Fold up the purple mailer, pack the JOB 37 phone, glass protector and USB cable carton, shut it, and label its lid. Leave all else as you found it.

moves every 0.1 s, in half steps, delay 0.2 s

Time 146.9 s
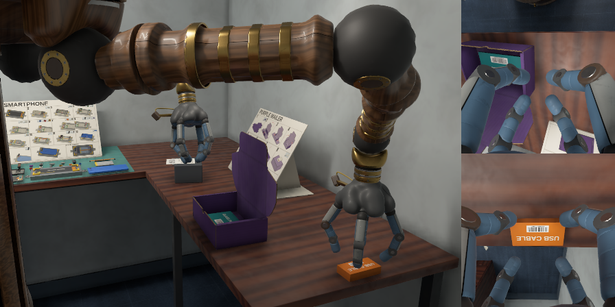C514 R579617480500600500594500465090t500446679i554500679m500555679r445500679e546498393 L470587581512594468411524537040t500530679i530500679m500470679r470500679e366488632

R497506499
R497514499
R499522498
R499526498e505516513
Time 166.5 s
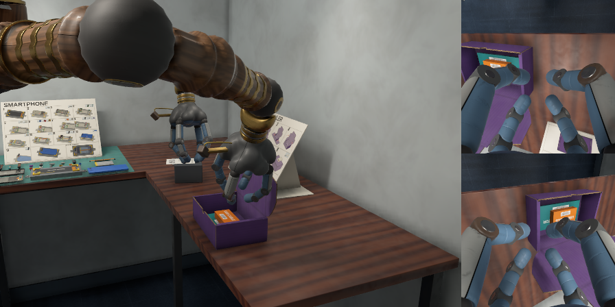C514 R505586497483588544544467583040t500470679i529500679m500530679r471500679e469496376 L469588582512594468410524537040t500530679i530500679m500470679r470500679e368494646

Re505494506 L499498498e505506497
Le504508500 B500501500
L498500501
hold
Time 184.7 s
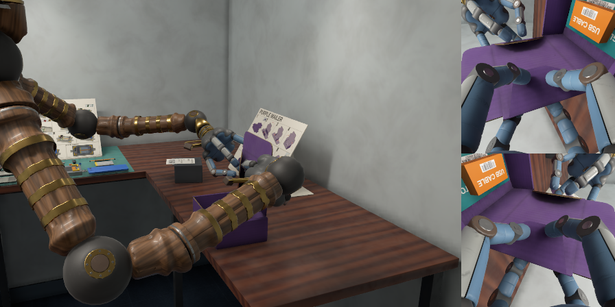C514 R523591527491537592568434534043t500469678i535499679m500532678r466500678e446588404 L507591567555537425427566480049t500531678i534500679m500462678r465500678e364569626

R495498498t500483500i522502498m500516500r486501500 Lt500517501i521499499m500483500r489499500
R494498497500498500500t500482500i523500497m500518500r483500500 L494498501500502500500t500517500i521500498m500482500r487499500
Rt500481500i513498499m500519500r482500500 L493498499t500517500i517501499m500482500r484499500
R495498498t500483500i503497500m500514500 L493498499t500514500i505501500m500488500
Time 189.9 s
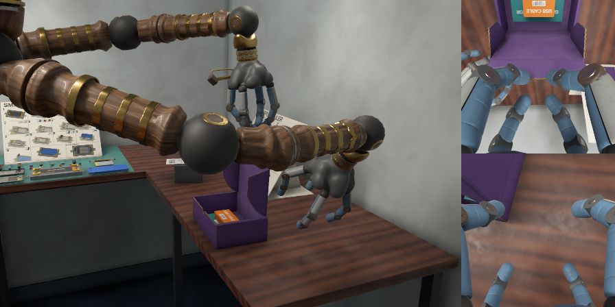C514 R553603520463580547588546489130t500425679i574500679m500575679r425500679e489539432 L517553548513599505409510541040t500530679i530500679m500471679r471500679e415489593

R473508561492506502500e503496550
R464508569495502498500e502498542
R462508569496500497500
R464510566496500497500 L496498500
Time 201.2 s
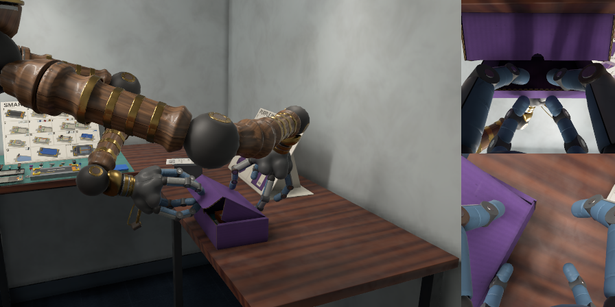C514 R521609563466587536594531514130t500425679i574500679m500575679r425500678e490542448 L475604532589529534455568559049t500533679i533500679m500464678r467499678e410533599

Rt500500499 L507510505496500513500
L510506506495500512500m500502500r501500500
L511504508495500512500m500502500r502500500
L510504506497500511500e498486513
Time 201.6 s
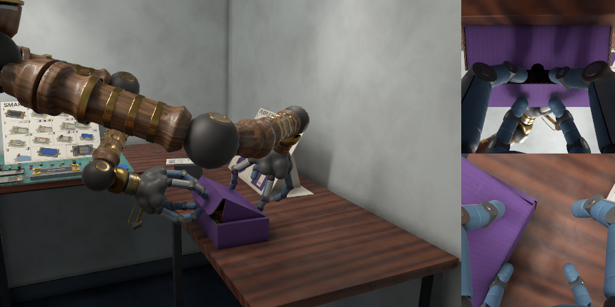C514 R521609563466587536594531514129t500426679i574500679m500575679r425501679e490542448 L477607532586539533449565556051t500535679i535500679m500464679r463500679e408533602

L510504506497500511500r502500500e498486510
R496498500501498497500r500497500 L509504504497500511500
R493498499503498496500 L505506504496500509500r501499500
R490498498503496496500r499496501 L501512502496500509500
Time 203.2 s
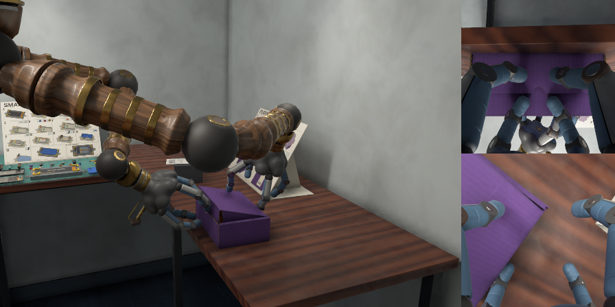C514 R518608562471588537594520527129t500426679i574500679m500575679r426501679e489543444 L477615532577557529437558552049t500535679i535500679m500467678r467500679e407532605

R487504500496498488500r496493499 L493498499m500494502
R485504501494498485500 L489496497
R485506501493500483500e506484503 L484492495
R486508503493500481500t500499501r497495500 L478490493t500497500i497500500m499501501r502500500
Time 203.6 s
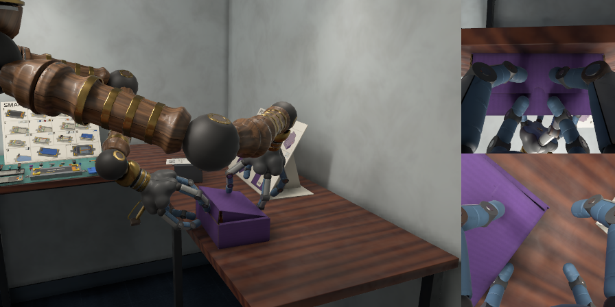C514 R517609562476591535595514528129t500426678i574500679m500575679r425500679e490541443 L476615532577557529437558552050t500535679i535500679m501465679r465500679e407532605

R487508505493500481500 L475486491499500503500t500495500i495500500m499506500r506500500
R488506504493500483500r498498500 L472480490m500507499r506500499
R492504502496502488500 L469474489497500504500t500496499i494500498m500508497r507500498e501488502
R494504501499502494500r500499500 L470472491498500505500t500490495i485500493m500517492r516500493e502484504
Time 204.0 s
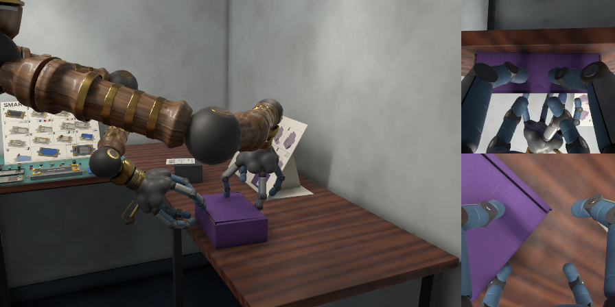C514 R516610562488595529596504529130t500425679i574500679m500575679r423497679e491537443 L472612530576558529436557552045t500531679i532500679m500467680r467500679e406532606

Rr501500500 L476476492498500505500t500500501i500500501m500501500r501500500e500488504
L481482494t500503502i504500502m500496502
Rr501500500 L490488498
Rr502501500
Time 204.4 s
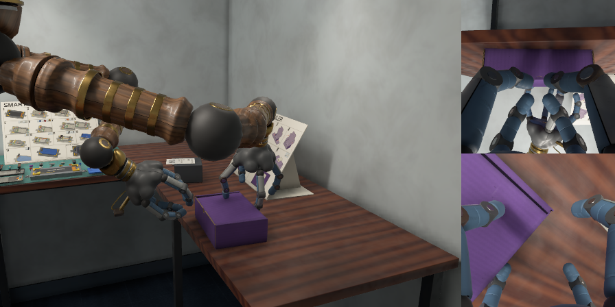C514 R515610562490596528596502529129t500426679i574500679m500575679r423498679e491537443 L466607528574561528435556551031t500527678i524500677m500476676r475500677e407529606

L497498499
Rt500498500
R496504502t500502500i497500500m500497500r503501500 L496496505
R496496502t500505500i495500500m500495500r508501500 L491480518
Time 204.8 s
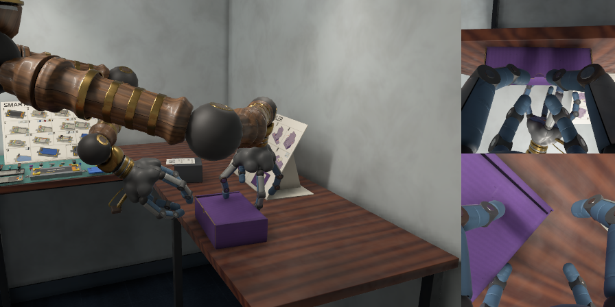C514 R515610562490596528596502529129t500426679i574500679m500575679r424499679e491537443 L466606528574561528435556551039t500530679i529500679m500471679r471500678e407529606

R499488503i495500500m500495500r505501500 L484460535
R501476502502502499500t500505500i495500500m500495500r505501500 L478446552503502501500e473452552
R503466496501502502500t500505500i495500500m500495500r505501500 L472442564505504502500e466436560
R502466483499508507500t500505500i495500500m500495500 L468454573513510502500e458434562
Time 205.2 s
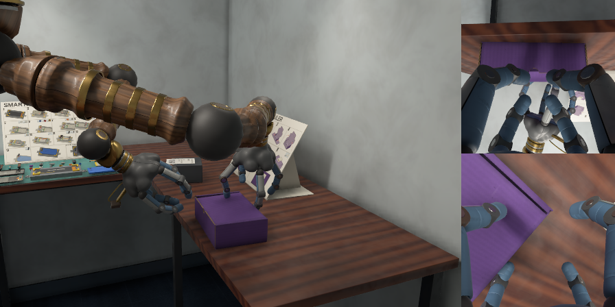C514 R516609563491596528596501528120t500430679i570500679m500570679r430500679e492536443 L464601533574561528435556551040t500530679i529500679m500471679r471500678e403523614

R502468470498516510500t500505500i495500500m500495500r505500500 L467472580522514502500e456436559
R499472455498524514500t500505500i495500500m500495500r505500500 L467486585526518502500e454430555
R500474444496528518500t500505500i495500500m500495500r505500500e497496459 L466492586527522504500e453424552
R501476441496530518500t500505500i495500500m500495500r505500500 L466494586530522505500e447422550
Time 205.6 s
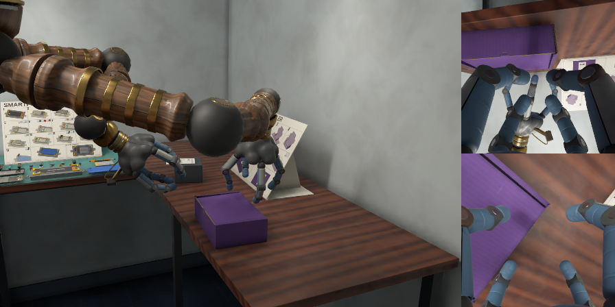C514 R516602558488595529598507520109t500436679i564500679m500565679r435500679e492534437 L457592550576559528439548563040t500530679i529500679m500471679r471500678e394508627

R499474442496530518500t500505500i495500500m500495500r505500500 L464494586530522505500e445426542
R498478440495530521500t500505500i495500500m500495500r505500500 L464494586530522505500e444426536
R501476441495530521500t500505500i495500500m500495500r505500500 L467492587529522503500e430444543
R501476441497528520500t500505500i495500500m500495500r505500500 L467494587527522504500e401480561
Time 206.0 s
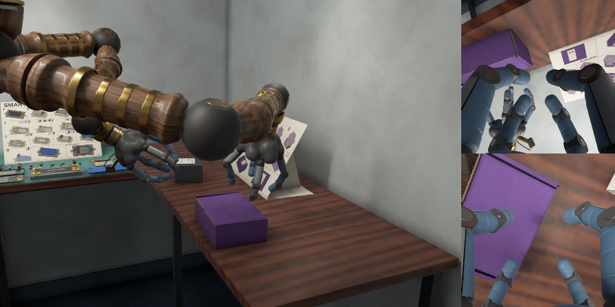C514 R517597545481594530598521496097t500443679i558500679m500559679r441500679e490533426 L450591569579555527451530582040t500530679i529500679m500471679r471500679e382491636

R498476445496528518500t500505500i495500500m500495500r505500500 L465496588528522506500e375506572
R498480454495524516500t500505500i495500500m500495500r505500500 L465496588530522505500e364514568
R498484465498518513500t500505500i495500500m500495500r505500500 L465500588529522503500e360512559
R499492480t500505500i495500500m500495500r505500500 L467506587529522503500e357516550
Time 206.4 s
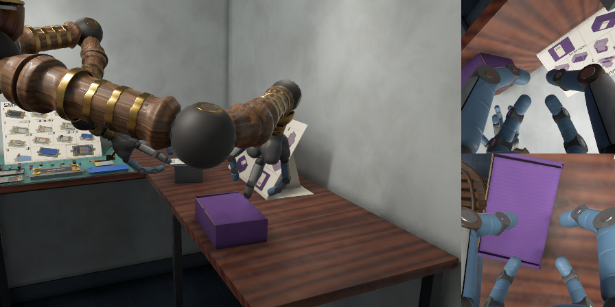C514 R517592532475591532590534474084t500449679i553500679m500553679r447500679e487533415 L444590589581553525465509593040t500530679i529500679m500471679r471500679e356490651

R499496494498502501500t500505500i495500500m500495500r505500500 L467512587529524503500e352526536
R498498501498500501500t500505500i496500500m500495500r505500500 L467518587527524504500e365518523
Rt500505500i496500500m500495500r505500500 L467520587526522502500e380512513
Rt500505500i496500500m500495500r505500500 L468520586528522501500e387512507
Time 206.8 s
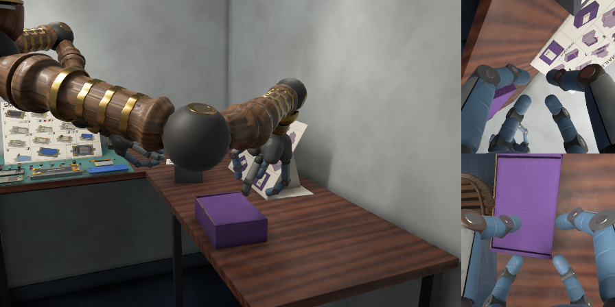C514 R517590528473590533587538468072t500456679i547500679m500547679r453500679e486533414 L437592608584550522483486597040t500530679i529500679m500471679r471500679e325493659

Rt500505500i496500500m500495500r505500500 L468520586529524503500e402506499
Rt500505500i496500500m500495500r505500500 L468520586530524505500e419498495
Rt500505500i496500500m500495500r505500500 L468520586529522503500e418508493
R499500498t500505500i496500500m500495500r505500500 L468518586527522504500e425516490
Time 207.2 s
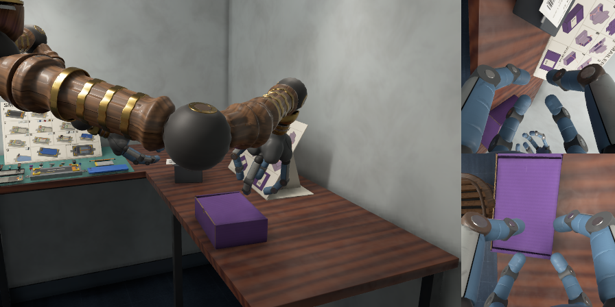C514 R517590529473590533587538468059t500462679i542500679m500541679r459500679e486533414 L430596627586548517501465594040t500530679i529500679m500471679r471500679e303494659

Rt500505500i496500500m500495500r505500500 L470518585527522504500e438516489
Rt500505500i496500500m500495500r505500500 L476520580526520502500e451520492
Rt500505500i496500500m500495500r505500500 L484524569523518501500
Rt500505500i495500500m500495500r505500500 L503528550517512502500
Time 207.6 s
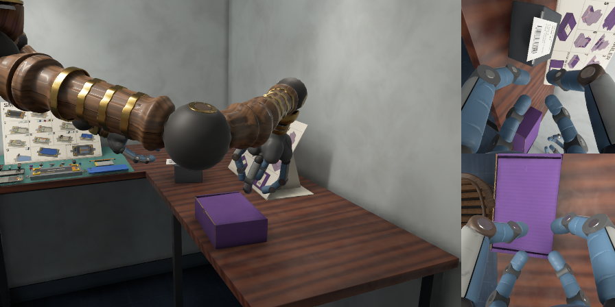C514 R517590529473590533587538468047t500469679i537500679m500535679r465500679e486533414 L424601646587547513517446582040t500530679i529500679m500471679r471500679e287497657

Rt500505500i495500500m500495500r505500500 L521532532508506503500
Rt500505500i495500500m500495500r505500500 L531528516503502501500
Rt500505500i495500500m500495500r505500500 L529522503
Rt500505500i495500500m500495500r505500500 L515510499
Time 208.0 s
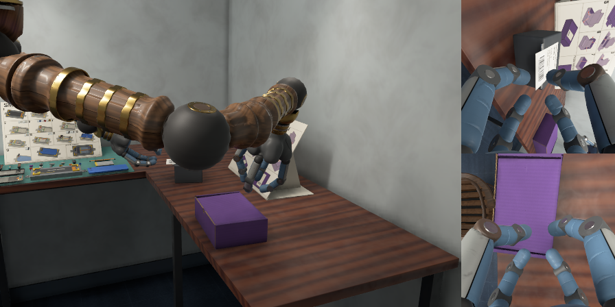C514 R517590529473590533587538468035t500475679i532500679m500530679r470500679e486533414 L426608657588547510525438574040t500530679i529500679m500471679r471500679e288505657

Rt500505500i495500500m500495500r505500500 L504502498
Rt500505500i495500500m500495500r506500500
Rt500505500i495500500m500494500r506500500
Rt500505500i495500500m500494500r506500500
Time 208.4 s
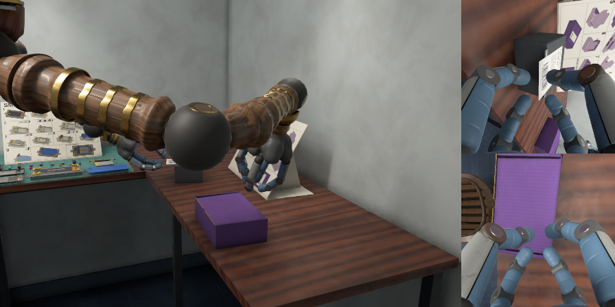C514 R517590529473590533587538468025t500480679i527500679m500525679r475500679e486533414 L429610657588547510525438574040t500530679i529500679m500471679r471500679e290507658

Rt500505500i495500500m500494500r506500500
R499500498i495500500m500494500r506500500 L501498497
Ri494500500m500494500r506500500
Ri494500499m500495499r504500499
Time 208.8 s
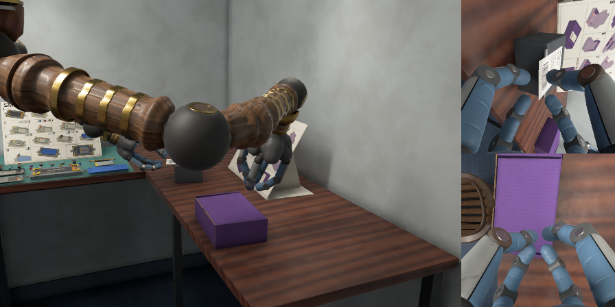C514 R517590529473590533587538468010t500487679i521500679m500517680r483500680e486533414 L429610657588547510525438574040t500530679i529500679m500471679r471500679e291507658

Ri494500500r503500499
R499498498i495500500
hold
L503500501t500495499i496500500m500504500r504500500
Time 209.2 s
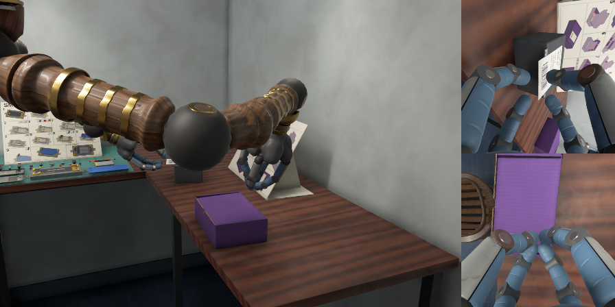C514 R517591529473590533587538468005t500488679i514500679m500513679r487500680e486533414 L430610657588547510525438574040t500530679i529500679m500471679r471500679e291507658

L507502505
L513504507t500495500i496500500m500505500r505500500
L517504507502502499500t500496500i495500500m500505500r505500500
L518502504t500496500m500505500r505500500
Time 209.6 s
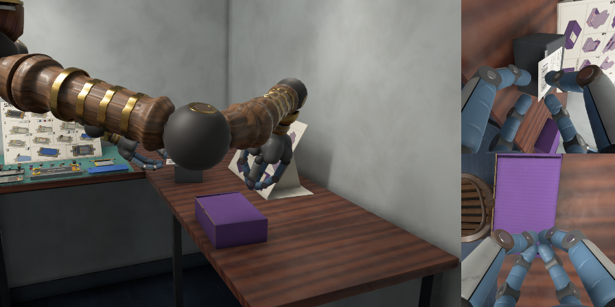C514 R517591529473590533587538468005t500488679i513500680m500513679r487500680e486533414 L431611658588547510525438574032t500525678i526500679m500474679r474500679e292508658

L514500502500500500500t500495500i495500500m500505500r505500500
L511498499t500496500i495500500m500505500r505500500
Lt500496500i495500500m500505500r505500500
Lt500495500i495500500m500505500r505500500
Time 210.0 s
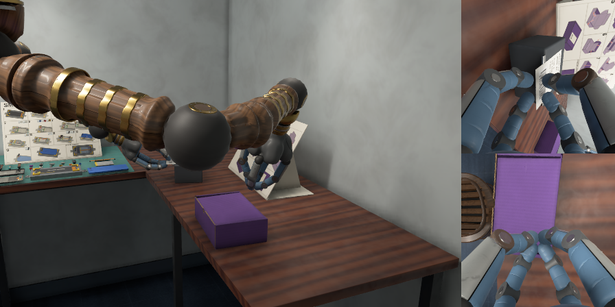C514 R517591529473590533587538468005t500488679i513500680m500513679r487500680e486533414 L435611659588547510525438574021t500520679i522500679m500479679r479500679e295509659

Li495500500m500506500r505500500
Lt500495500i495500500m500506500r506500500
Lt500495500i494500500m500506500r506500500
Lt500495500i494500499m500507499r501500499
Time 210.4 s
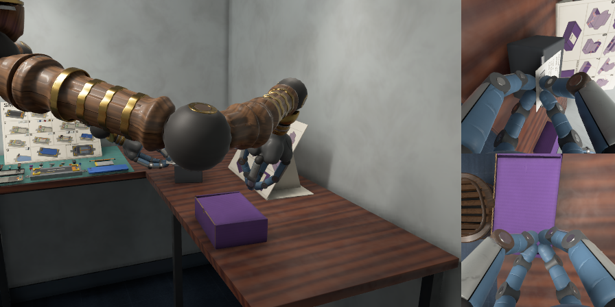C514 R517590529473590533587538468005t500488679i513500680m500513679r487500680e486533414 L435611659588547510525438574010t500515679i516500679m500485679r485500679e295509659

Lt500501499i499500499m500508498
Lt500495497i492500495m500509495r509500495
Lt500490494i486500491m500515490r516500492
Lt500486492i481500488m500519487r521499489
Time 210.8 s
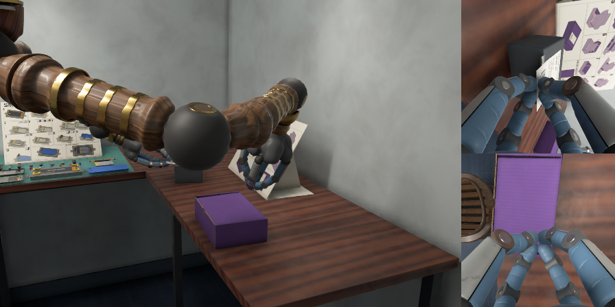C514 R517590529473590533587538468005t500488679i513500680m500513679r487500680e486533414 L435611659588547510525438574006t500513679i513500680m500488681r486501679e295509659

Lm500520487r519498489
Lm500519488
L493498499i483500490
L486492498
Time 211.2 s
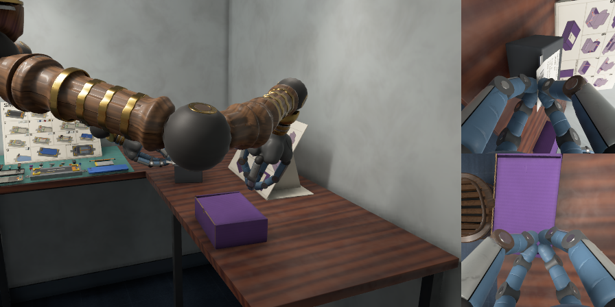C514 R517591528473590533587538468005t500488679i513500680m500513679r487500680e486533414 L435611659588546510525437574002t500511678i511500678m500489679r488501679e295509659

L476482497r519499489
L463472494
L461460495t500491495i486500492m501515491r516499491
L466452495t500493496i489500494m501512493r513499493
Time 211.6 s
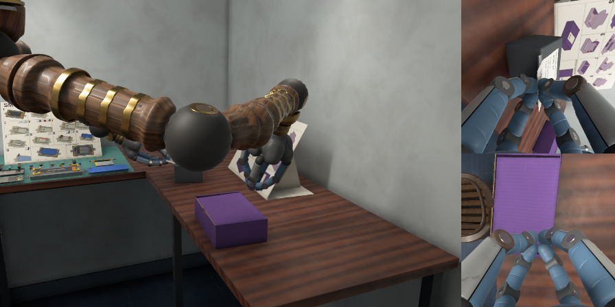C514 R517591529473590533587538468005t500488679i513500680m500513679r487500680e486533414 L432608658588547510525438574001t500511678i510500678m499490679r489501679e291505658

L470446491t500492495i488500493m501513492r514499492e480444492
L476444483e489440492
L493452465500500500500e512446496
L513466443500498500500t500492496i489500494m501512493
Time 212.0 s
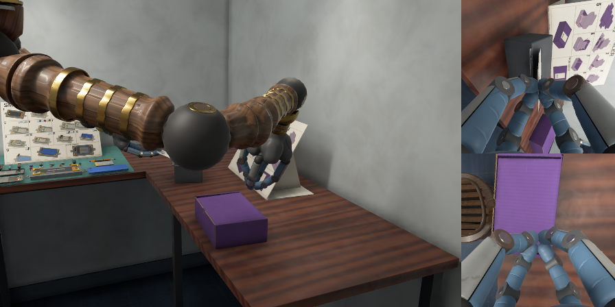C514 R517590529473590533587538468005t500488679i513500680m500513679r487500680e486533414 L425598657588547510525438574002t500511678i511500678m500490679r489501679e285493656

L533480424500496500500t500491495i487500492m501514492r515499491
L546488411500494500500i488500493m501513493r514499492e586490514
L549496404500494500500e584512515
L549496404500496500500t500492496m501512493r513499493e585528512
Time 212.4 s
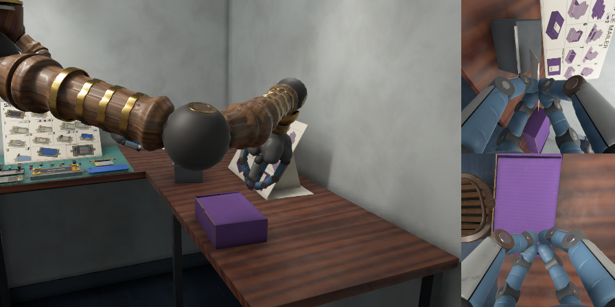C514 R517590529473590533587538468005t500488679i513500680m500513679r487500680e486533414 L428591646588547511524438574002t500511678i511500678m500489679r489501679e294485657

L549496404500496500500e590532509
L549496403500496500500e606526504
L550496402500496500500r513499492
L551494403502494499500
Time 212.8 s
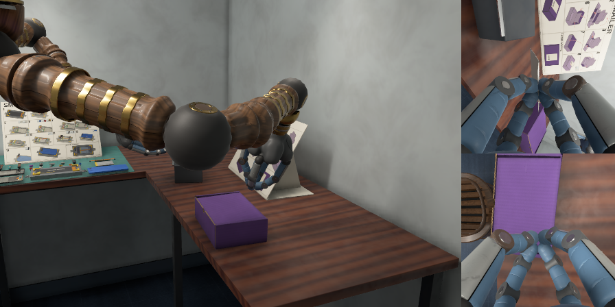C514 R517590529473590533587538468005t500488679i513500680m500513679r487500680e486533414 L440591623587547515521438576002t500511679i511500678m500489679r489501679e318490659

L549494404500494500500
L549494404500496500500e617530478
L549494404500496500500e618536468
L549496404500494500500e616542462
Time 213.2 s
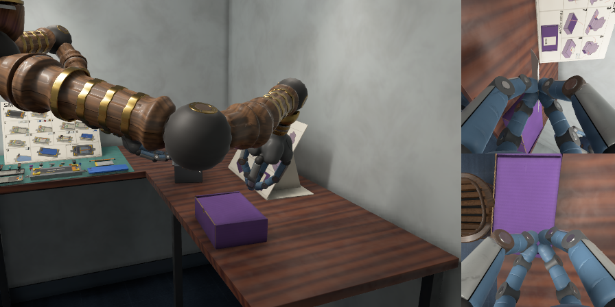C514 R517591528473590533587538468005t500488679i513500680m500513679r487500680e486533414 L452590602586547518518438576002t500511679i511500678m500489679r489501679e343497656

R497498499 L549496404e615542452
L550494406501496497500e610538447
L549494407501494497500e606540440
L548496405500494500500e599542435
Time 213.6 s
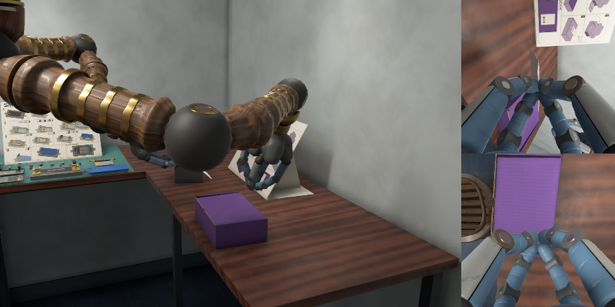C514 R517590528473590533587538468005t500488679i513500680m500513679r487500680e486533414 L463589580585547521515438577002t500511679i511500678m500489679r489501679e369505646

L549494404500496500500e593532431
L548494405500496500500e587534425
L546494406500496500500e581532422
L547494408499496498500e575528418
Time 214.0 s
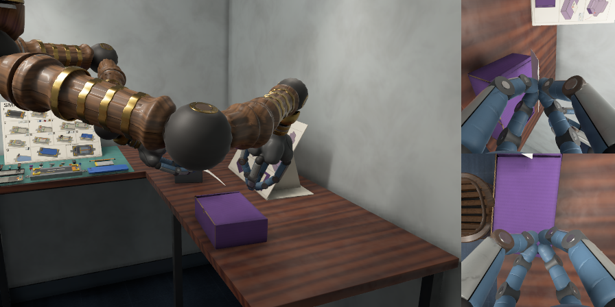C514 R517591528473590533587538468005t500488679i513500680m500513679r487500680e486533414 L475588559585547525512437577002t500511679i511500678m500489679r489501679e390514630

L543494417499496498500e564520424
L533496433500496500500
L520498456
L507496483
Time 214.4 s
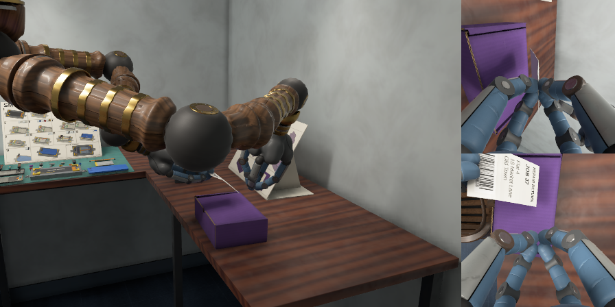C514 R517591528473590533587538468005t500488679i513500680m500513679r487500680e486533414 L485588540584547528509438578002t500511679i511500678m500489679r489501679e404518614

hold
L496498502
hold
hold
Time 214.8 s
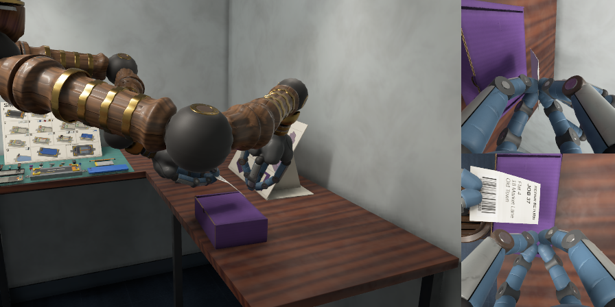C514 R517591528473590533587538468005t500488679i513500680m500513679r487500680e486533414 L487588536583547529509438578002t500511679i511500678m500489679r489501679e405519611

hold
L496498500
hold
L496498502
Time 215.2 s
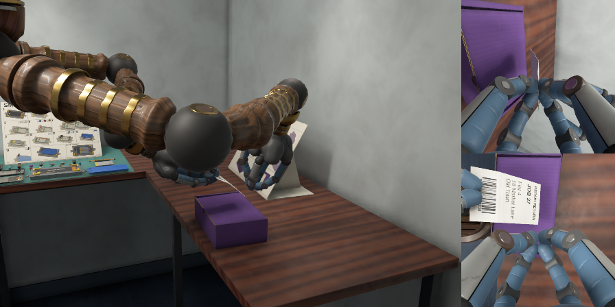C514 R517591528473590533587538468005t500488679i513500680m500513679r487500680e486533414 L487588536583547528509438578002t500511679i511500678m500489679r489501679e405519611

hold
hold
L501510502
L504524503
L504536503
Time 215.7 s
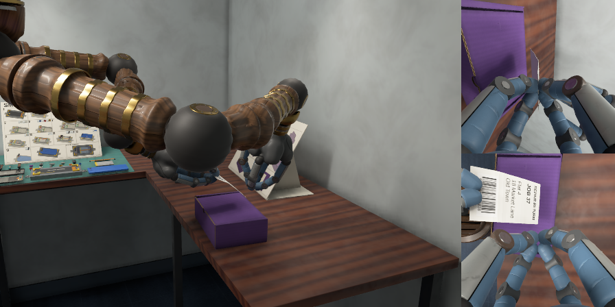C514 R517591528473590533587538468005t500488679i513500680m500513679r487500680e486533414 L487588536583547528509438578002t500511679i511500678m500489679r489501679e405520611

L505542504
R496498502 L501544502497500504500
R494500505 L498538501497500508500e499512498
R483508520 L493532499494500514500
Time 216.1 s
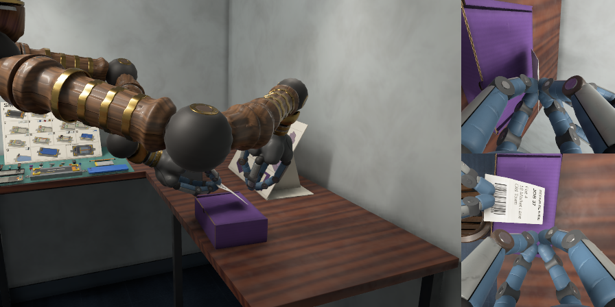C514 R517591528473590533587538468005t500488679i513500680m500513679r487500680e486533414 L489597537583548528509438578002t500511679i511500678m500489679r489501679e405525610

R472516537500502500500 L492528497492500520500t500492495m501513492r514499492
R459524555500504500500 L493522499493500522500r513499492
R454532562499504498500e507516539 L496514500494500519500r514499492
R461538552499504498500 L496506500m501512493r513499493
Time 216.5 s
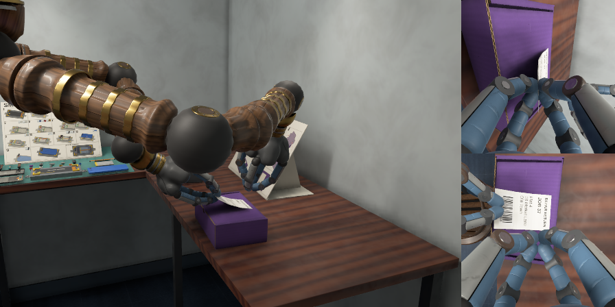C514 R513594534473590533586538467005t500488679i513500680m500513679r487500680e487536418 L488605537577559526516443580002t500511678i511500678m500489679r489501679e404526611

R473538534 L496500500497500504500
R486536516 Lr513499492
R494534505
R497528499
